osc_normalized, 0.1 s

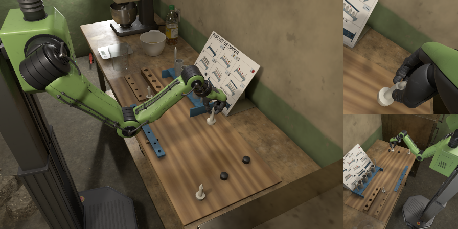R 613 -123 236, 0 0 -100, 99 11 0, 8, tips 15 36 123, 24 60 125, 6 59 125, -10 42 56. Base. Camera 244 -902 969, 19 72 -66, 97 -25 0

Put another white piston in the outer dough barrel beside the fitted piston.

[0.002, 0.003, 0.000, 0.000, 0.000, 0.000, 1.00, 0.000, 0.000, 0.000, 0.000, 0.000, 0.000, 0.000, 0.000, 0.000, 0.000, 0.000, 0.000, 0.000, 0.000, 0.067]
